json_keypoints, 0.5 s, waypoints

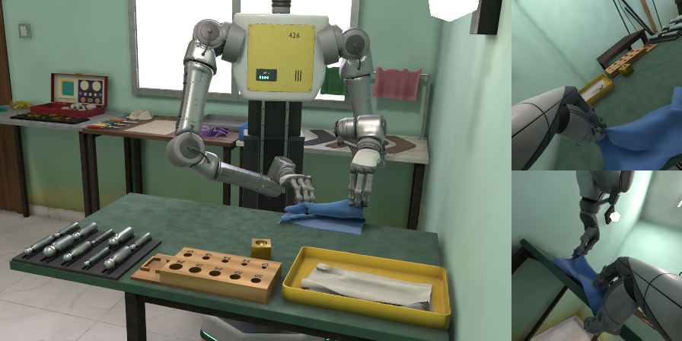R 400 72 787, 72 14 -68, 67 13 73, 59, tips 12 13 134, 25 88 135, 7 88 135, -11 89 132. L 533 186 861, 23 -8 -97, -92 31 -24, 0, tips 17 -41 135, 26 -53 135, 7 -53 136, -11 -51 132. Base. Camera 1780 -116 1303, -96 3 -28, 2 100 2
{"right": {"points": [313.9, 55.6, 868.5, 374.0, 66.8, 758.0, 426.7, 76.9, 815.9], "thumb": [12.4, 12.9, 134.0], "index": [25.2, 88.2, 135.5], "middle": [6.7, 88.1, 135.1], "ring": [-11.3, 88.8, 131.5]}, "left": {"points": [506.2, 195.4, 977.3, 524.1, 189.4, 858.4, 542.5, 183.3, 863.1], "thumb": [16.8, -41.0, 135.5], "index": [25.8, -53.0, 135.3], "middle": [7.2, -53.2, 136.3], "ring": [-11.3, -51.4, 131.7]}, "base": [0.0, 0.0, 0.000]}

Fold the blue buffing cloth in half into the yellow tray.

{"right": {"points": [331.0, 49.3, 854.9, 392.2, 61.5, 745.0, 444.2, 72.2, 803.6], "thumb": [12.3, 12.7, 134.0], "index": [25.1, 88.8, 135.6]}, "left": {"points": [506.1, 195.3, 977.4, 523.7, 189.4, 858.4, 542.7, 183.1, 863.3], "thumb": [18.9, -60.0, 128.4], "index": [22.2, -43.7, 132.1], "middle": [6.3, -46.6, 133.0], "ring": [-11.3, -52.2, 131.7]}, "base": [-0.1, 0.1, 0.000]}
